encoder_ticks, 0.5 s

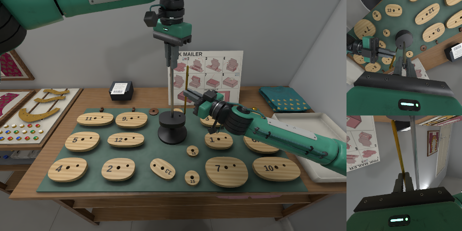R joints 58 48 -70 121 -7 -24 74, 618 -55 1054, 71 71 1, -71 71 -1, 7. L joints 119 13 -101 75 118 -94 19, 621 6 1169, 0 0 -100, 66 75 0, 11. Torso joints 602. Base. Head 0 44. Camera 138 -1 1397, 72 0 -70, 0 -100 0
2705,2595,1255,3427,1973,1776,2891,7,3397,2192,901,2901,3387,984,2264,11,602,0,0,2048,2050,2547

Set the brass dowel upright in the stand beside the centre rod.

2703,2595,1256,3427,1971,1777,2892,0,3347,2197,977,2897,3331,937,1597,0,603,0,0,2048,2052,2548
